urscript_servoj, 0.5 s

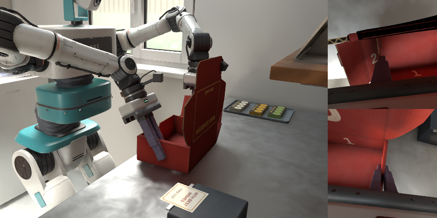R joints 113 40 -119 116 -112 63 -100, 530 -166 43, 51 0 -86, 4 -100 2, 8. L joints 115 13 -120 76 -60 74 -125, 524 69 71, 1 -1 -100, 3 -100 1, 0. Torso joints 301. Base. Camera 877 -794 404, -46 83 -30, 87 49 3
servoj([1.9674, 0.6966, -2.0747, 2.0208, -1.9516, 1.0971, -1.7410]) # right
rq_move(238) # right
servoj([2.0067, 0.2246, -2.0893, 1.3265, -1.0409, 1.2989, -2.1893]) # left
rq_move(255) # left
set_torso([0.301])
set_base([0.000, 0.000, 0.0000])

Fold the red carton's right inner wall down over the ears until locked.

servoj([1.9481, 0.7174, -2.0809, 2.0182, -1.9684, 1.0717, -1.7458]) # right
rq_move(255) # right
servoj([2.0301, 0.2116, -2.0337, 1.2526, -0.9571, 1.3134, -2.2113]) # left
set_base([0.000, 0.000, -0.0003])
